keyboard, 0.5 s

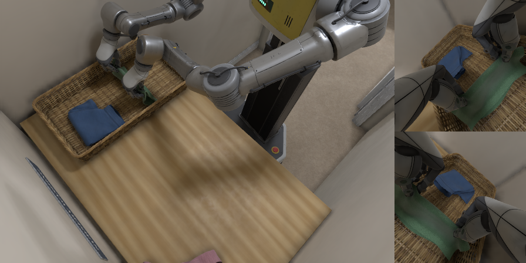R -283 996 802, 14 98 16, -62 21 -75, 0, tips 17 40 135, 24 55 136, 6 55 137, -12 52 131. L -181 996 695, 18 98 11, 83 -21 52, 1, tips 17 -39 135, 21 -55 135, 9 -56 138, -11 -51 132. Base. Camera 1089, 5 89 46, 100 -6 0

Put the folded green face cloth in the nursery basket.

R> a13 f23 s12 L> a12 f23 s12 x1
